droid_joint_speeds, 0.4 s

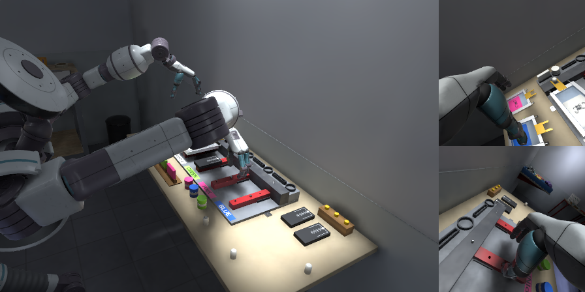R joints 145 12 -119 78 97 -104 148, 817 -61 956, 0 0 -100, -2 -100 0, 71, tips 21 12 153, 30 104 155, 6 104 154. L joints 126 63 -68 91 74 -81 27, 823 433 1123, 1 0 -100, -100 0 -1, 119, tips 22 14 152, 30 -130 154, 6 -130 154. Torso joints 336. Base. Camera 189 -933 1616, 47 75 -46, 86 -51 4

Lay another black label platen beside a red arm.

[0.05, 0.31, -0.11, 0.05, -0.14, 0.09, -0.24, 0.40, 0.000, 0.000, 0.000, 0.000, 0.000, 0.000, 0.000, 0.000, 0.000, 0.00, 0.00, 0.00, 0.00, 0.00, 0.00, 0.00, 0.00, 0.000, 0.000, 0.000, 0.000, 0.000, 0.000, 0.000, 0.000, 0.000, 0.001, 0.000, 0.000, 0.000]
